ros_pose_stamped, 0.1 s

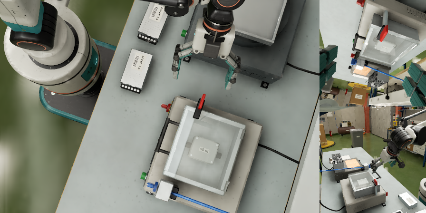R 553 -17 348, 7 -58 -81, 99 13 0, 120. Camera 516 -219 1216, -5 11 -99, 94 33 -1
pose: {position: {x: 0.5528, y: -0.0175, z: 0.3484}, orientation: {x: 0.629, y: 0.713, z: -0.205, w: 0.232}}
gripper: {position: 0.1200}

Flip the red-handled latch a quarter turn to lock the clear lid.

finished: true
